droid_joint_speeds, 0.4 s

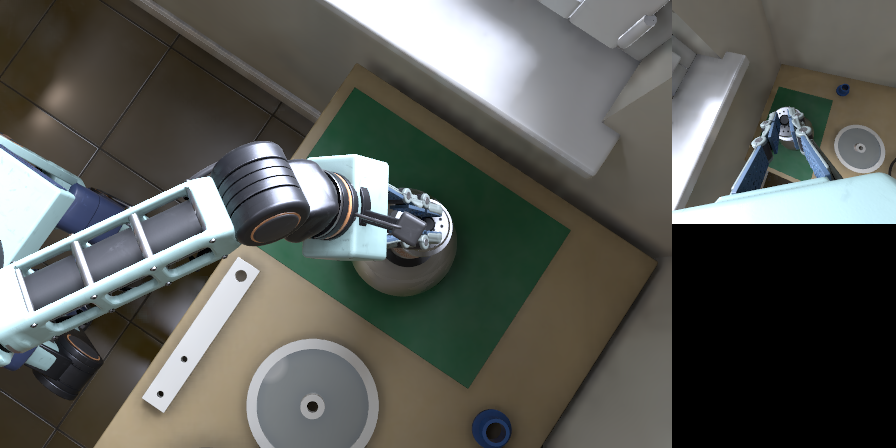R joints 12 27 74 82 136 -59 32, 528 379 390, 48 31 -82, 54 -84 0, 16. Torso joints 277. Base. Camera 485 252 1345, -4 7 -100, 82 57 1

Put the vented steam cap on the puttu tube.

[0.00, 0.00, 0.00, 0.00, 0.00, 0.00, 0.00, 0.73, 0.000, 0.000, 0.000, 0.000]
